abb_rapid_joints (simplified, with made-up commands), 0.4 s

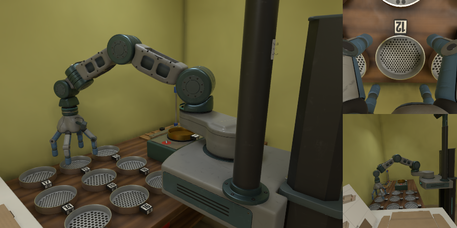R joints 16 -42 58 68 0 54 -20, 662 167 74, -1 0 -100, 70 71 -1, 138, tips 0 -79 157, 78 0 158, 0 78 158, -79 0 157. Torso joints 577. Base. Camera -235 577 478, 65 -72 -26, -74 -67 0
MoveAbsJ [16.2,-41.9,58.2,68.3,-0.1,54.2,-19.8], v10, fine, tool0;
g_MoveTo 138.3;
Set_thumb [0.0,-78.9,157.2];
Set_index [78.3,0.0,157.7];
Set_middle [0.0,78.4,157.5];
Set_ring [-78.6,0.0,157.5];
Set_torso [577.4];
Set_base [0.0,0.0,0.0];

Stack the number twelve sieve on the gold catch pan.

MoveAbsJ [16.0,-41.8,58.7,68.0,0.0,53.5,-19.8], v20, fine, tool0;
g_MoveTo 138.6;
Set_thumb [0.0,-79.1,157.2];
Set_middle [0.0,78.8,157.4];
Set_ring [-79.4,0.0,157.4];
Set_base [0.1,0.0,0.0];
